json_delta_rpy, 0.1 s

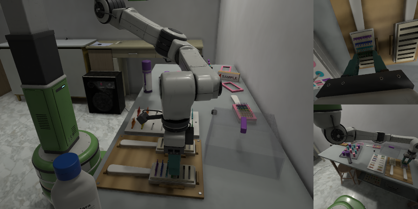R 659 -536 905, 0 0 -100, 0 100 0, 42. Base. Camera 690 -987 1314, -15 88 -45, 99 15 -3

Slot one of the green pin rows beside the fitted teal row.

{"arm": {"position": {"x": 0.1, "y": -0.1, "z": -4.7}, "grip": 0.57}}
